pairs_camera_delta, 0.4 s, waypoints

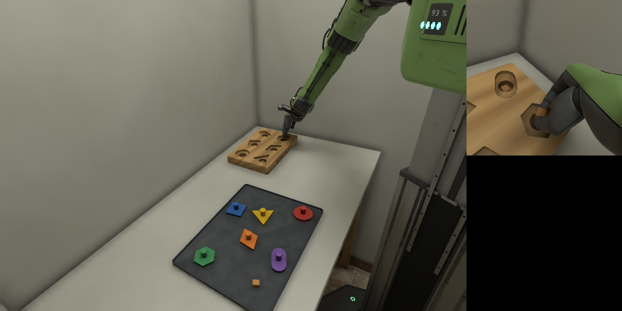R 234 -101 1228, -20 81 55, 15 -53 83, 5, tips 15 32 124, 16 60 125, 7 45 63, -10 43 56. Base. Camera 632, -9 -85 -52

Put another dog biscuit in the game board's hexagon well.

position x=+3 y=+14 z=+7 rotation rx=+0.1 ry=+1.0 rz=+0.8 grip=-5 thumb thumb_x=+1 thumb_y=+9 thumb_z=-3 index index_x=+1 index_y=-9 index_z=-3 middle middle_x=+0 middle_y=-1 middle_z=+1 ring ring_x=+0 ring_y=+0 ring_z=+0 | base forward=+0 left=+0 turn_left=+0.0
